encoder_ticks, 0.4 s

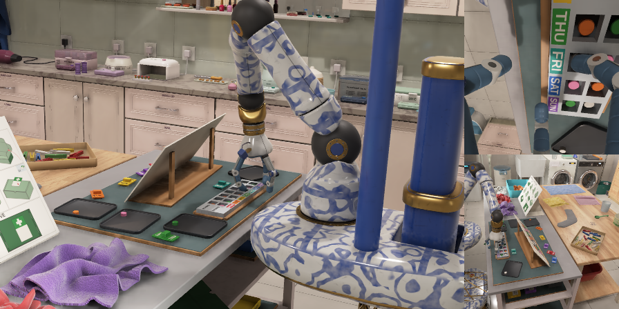R joints -18 34 -61 129 34 43 -37, 319 -205 44, -13 -5 -99, 86 -50 -8, 71, tips 0 -43 145, 38 22 146, -38 22 146. Torso joints 483. Base. Camera -312 1440 608, 39 -88 -26, -91 -41 4
1842,2438,1356,3511,2439,2532,1632,71,0,-43,145,38,22,146,-38,22,146,483,0,0,2048

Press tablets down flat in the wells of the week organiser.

1855,2443,1367,3511,2447,2527,1624,71,0,-43,145,37,22,146,-38,22,146,483,0,0,2048
